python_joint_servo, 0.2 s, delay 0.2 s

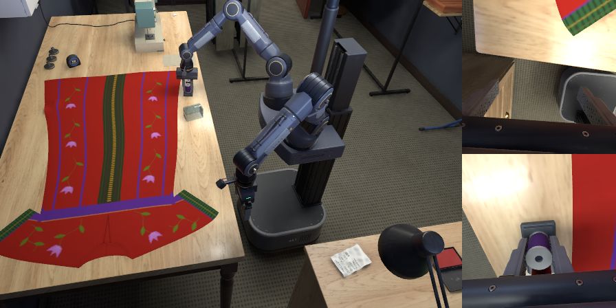R joints 35 41 15 86 -37 51 -80, 484 -419 838, 0 0 -100, 98 -21 0, 29. L joints 31 24 -1 93 -20 54 -20, 416 463 924, 0 0 -100, 1 -100 0, 110. Torso joints 515. Base. Camera 683 1212 1980, -19 -68 -71, -97 24 4
right.servo_j([0.619, 0.722, 0.254, 1.504, -0.650, 0.883, -1.389])
right.gripper.move(0.029)
left.servo_j([0.533, 0.420, -0.024, 1.625, -0.357, 0.936, -0.357])
left.gripper.move(0.110)
torso.move(0.515)
base.move(0.000, 0.000, 0.000)

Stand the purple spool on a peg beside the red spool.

right.servo_j([0.617, 0.704, 0.260, 1.503, -0.641, 0.903, -1.394])
right.gripper.move(0.048)
left.servo_j([0.403, 0.505, -0.050, 1.506, -0.353, 0.877, -0.075])
left.gripper.move(0.090)
